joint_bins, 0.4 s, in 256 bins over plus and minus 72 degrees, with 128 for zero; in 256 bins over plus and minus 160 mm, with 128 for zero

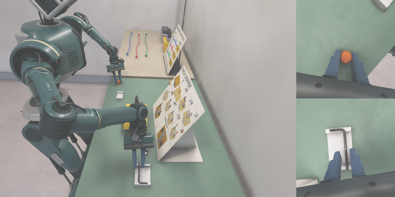R joints 78 61 -101 105 -119 86 131, 433 -383 47, 5 -39 -92, -99 -14 0, 18. L joints 84 103 -122 124 -93 39 -45, 272 362 17, 21 -35 -91, -86 -51 0, 22. Torso joints 421. Base. Camera 435 -957 705, 3 85 -53, 100 -1 5

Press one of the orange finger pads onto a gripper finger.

133 138 131 139 131 123 100 43 128 128 128 128 128 128 128 0 128 128 128 128
